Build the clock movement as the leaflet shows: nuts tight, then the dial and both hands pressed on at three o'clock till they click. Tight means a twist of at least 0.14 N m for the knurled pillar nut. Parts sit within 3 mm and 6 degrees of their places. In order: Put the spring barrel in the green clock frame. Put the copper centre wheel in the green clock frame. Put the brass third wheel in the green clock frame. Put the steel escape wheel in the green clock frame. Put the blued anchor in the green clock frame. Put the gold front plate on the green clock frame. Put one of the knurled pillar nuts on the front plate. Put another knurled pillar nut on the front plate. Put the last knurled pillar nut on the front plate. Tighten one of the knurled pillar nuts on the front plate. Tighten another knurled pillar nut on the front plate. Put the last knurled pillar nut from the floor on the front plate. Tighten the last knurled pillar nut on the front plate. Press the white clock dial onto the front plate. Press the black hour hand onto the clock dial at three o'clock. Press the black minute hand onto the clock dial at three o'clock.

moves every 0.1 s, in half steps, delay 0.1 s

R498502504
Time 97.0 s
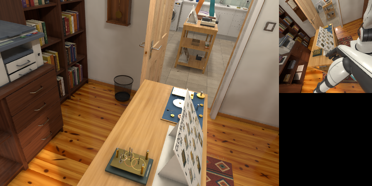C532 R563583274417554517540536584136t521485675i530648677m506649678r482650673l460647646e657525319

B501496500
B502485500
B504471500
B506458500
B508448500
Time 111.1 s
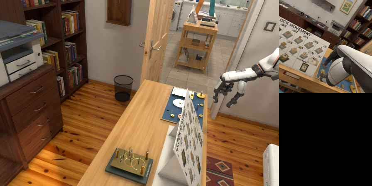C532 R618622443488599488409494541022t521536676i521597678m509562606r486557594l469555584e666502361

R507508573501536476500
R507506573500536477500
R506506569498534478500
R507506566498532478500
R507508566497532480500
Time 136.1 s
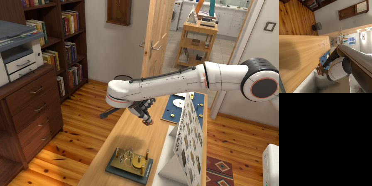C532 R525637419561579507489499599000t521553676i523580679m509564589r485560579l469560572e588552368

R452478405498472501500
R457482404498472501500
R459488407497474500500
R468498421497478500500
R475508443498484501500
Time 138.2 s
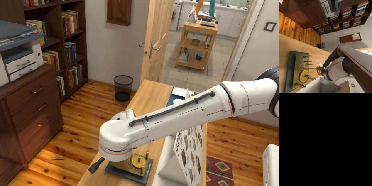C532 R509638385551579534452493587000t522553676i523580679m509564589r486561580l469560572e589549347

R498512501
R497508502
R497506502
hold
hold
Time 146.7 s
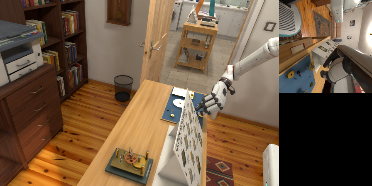C532 R602654462428569504494499400004t522548676i522585678m509562606r486557593l470555585e656533422

hold
hold
hold
hold
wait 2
R498504497
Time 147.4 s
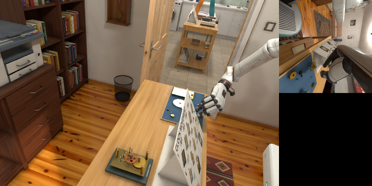C532 R602655462428569504494500400004t522548676i522585678m509562606r486557593l470555585e656534423

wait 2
R497502500
hold
R497504500t500496500i500504500
R502516499t500495500i499505500
R504530499
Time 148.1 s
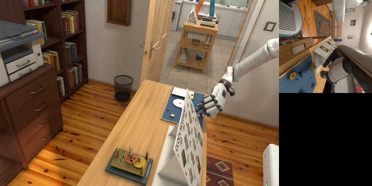C532 R602655461428569504494500400007t521546676i522586678m509562606r486557593l470555585e656534423

R503536500
R498536501
R497532500
R497526500502500499500
R497516500
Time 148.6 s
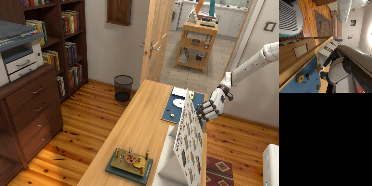C532 R603664461428569504494500400011t521543676i522589678m509562606r486557593l470555585e656539426

hold
hold
Rt500502500i500498500
Rt500504500i500496500
hold
Rt500504500i501496500
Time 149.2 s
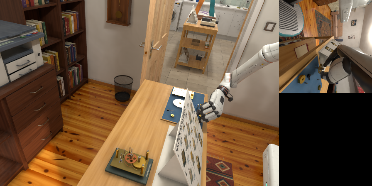C532 R602665461428569505494500400007t522546676i522587678m509562606r486557593l470555585e655540427

Rt500503500i501496500
Rt500503500i501496500
Rt500503500i500496500
Rt500503500i500496500
Rt500504500i500496500
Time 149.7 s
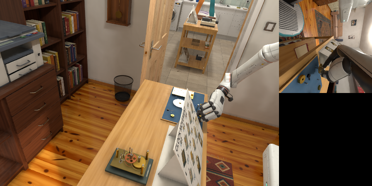C532 R602665461428569505494500400000t522550676i523581678m509562606r486557593l470555585e655540427

Rt499500500i500499500
Rt500503499i501496499m500500498r500500499l500500499
Rt500507498i501492497m500499495r500500496l500500496
Rt501510497i501491497l501501496
Rt501509497m500500495r500500496l501501496
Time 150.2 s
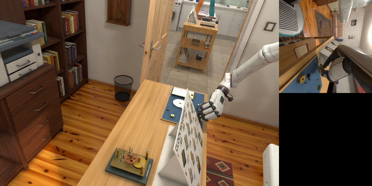C532 R602665461428569505494500400000t522552676i523579678m509562603r486557591l470555582e655540427

Rt501510497i502491497m500500495r500500496l501501496
Rr500500496
Rm500500496r500501496l500501497
R497500500m500500496r499501496l500501497
R497488500
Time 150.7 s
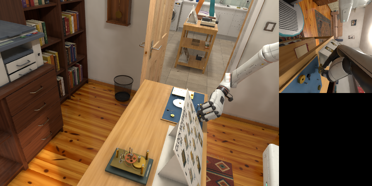C532 R602665461428569505494500400000t522552676i524579678m509562596r486558585l470557577e655540427

R497474500m500500496r499501496l500501497
R498468501m500500496l500501497
R497472500
R497484500i501491497m500501497r500502498l500501499
hold
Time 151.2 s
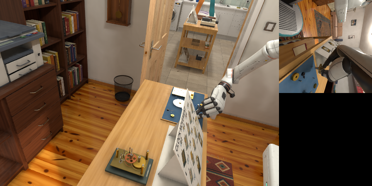C532 R602657461428569505494501400000t522552676i524579678m509562591r486559581l469559573e656535424

hold
hold
hold
R497480500
R497456500
R496428495500498500500
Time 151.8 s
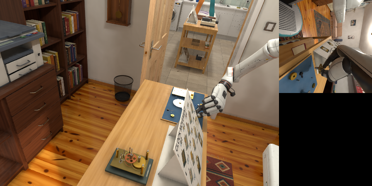C532 R602654461428569505494500400000t522552676i523579678m509563589r486560580l469559572e656534423

R493410491
R489400486499496498500
R487396480499494498500
R483398472500490500500
R478404466498488501500
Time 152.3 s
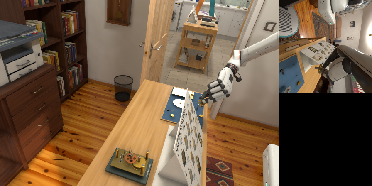C532 R601628457429570503497501400000t522552676i523579678m509563589r486560580l469559572e657521409

R473404460497488500500
R469410455497486500500
R464414445498484501500
R460424440498482501500
R452430433498478501500
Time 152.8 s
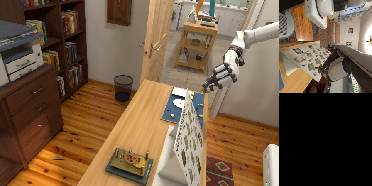C532 R594602444429570495508501400000t522552676i523579678m509563589r486560580l469559572e656511394

R444440432497478500500
R435450429497476500500
R428460429497476502500
R419472431497476502500
R415484435498474501500
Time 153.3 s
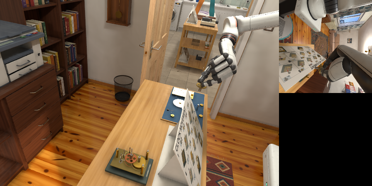C532 R578587424431570480529501404000t522552676i523579678m509563589r486560580l469559572e653508383

R410496441498476501500t502509498m500501500r500501499
R402506445497478502500
R402516451497478502500
R401524456498478501500
R402534463500482503500
